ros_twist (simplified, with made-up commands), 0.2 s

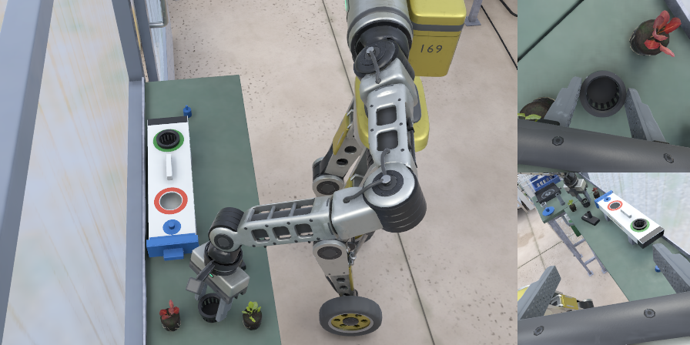R 319 -98 1195, 18 86 -48, 97 -24 -6, 110. L 360 556 901, 19 21 -96, 73 -68 0, 52. Base. Camera 241 1088 1971, 3 -63 -78, -100 -5 0

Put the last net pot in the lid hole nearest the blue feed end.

right_twist: {linear: {x: 0.000, y: 0.000, z: 0.000}, angular: {x: 0.00, y: 0.00, z: 0.00}}
right_gripper: {position: 0.110}
left_twist: {linear: {x: 0.003, y: -0.003, z: 0.000}, angular: {x: 0.00, y: 0.00, z: 0.00}}
left_gripper: {position: 0.050}
cmd_vel: {linear: {x: 0.000, y: 0.000}, angular: {z: 0.00}}
